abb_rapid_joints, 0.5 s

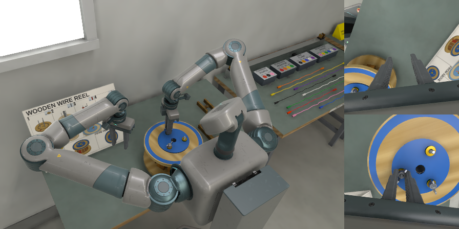R joints 117 21 -110 123 -73 69 19, 454 -46 1025, 0 0 -100, -97 25 0, 18. L joints 105 49 -88 129 106 -94 -150, 452 216 1068, 0 0 -100, 78 63 -1, 48. Torso joints 704. Base. Camera -363 559 2115, 57 -43 -69, -54 -84 8
T_ROB_R: MoveAbsJ [116.9,21.4,-109.8,122.8,-73.1,69.4,18.8], vmax, fine, tool0;
T_ROB_R: g_MoveTo 17.7;
T_ROB_L: MoveAbsJ [104.5,49.1,-88.0,129.4,105.7,-93.8,-150.0], vmax, fine, tool0;
T_ROB_L: g_MoveTo 47.7;
Set_torso [703.6];
Set_base [0.0,0.0,0.0];

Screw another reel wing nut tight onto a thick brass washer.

T_ROB_R: MoveAbsJ [124.7,18.1,-118.8,123.2,-69.0,60.2,90.8], vmax, fine, tool0;
T_ROB_R: g_MoveTo 7.8;
T_ROB_L: MoveAbsJ [104.6,49.1,-87.9,129.4,105.8,-93.9,-150.0], vmax, fine, tool0;
Set_base [-0.1,0.0,0.0];
